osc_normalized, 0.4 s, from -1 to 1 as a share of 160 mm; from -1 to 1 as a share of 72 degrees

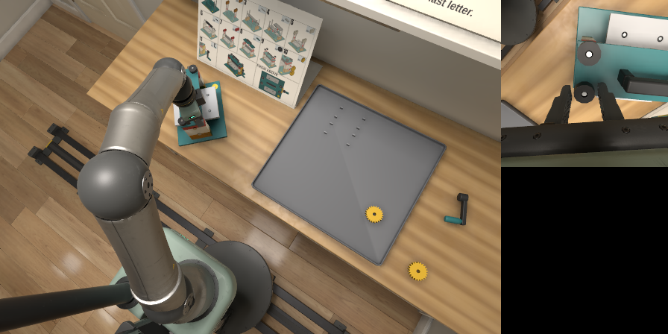R 465 249 139, 0 0 -100, 60 80 0, 35. Base. Camera 267 -207 958, 17 27 -95, 54 -83 -14

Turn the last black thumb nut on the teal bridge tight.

[0.000, -0.002, 0.002, -0.002, 0.000, 0.593, 0.37, 0.000, 0.000, 0.000]
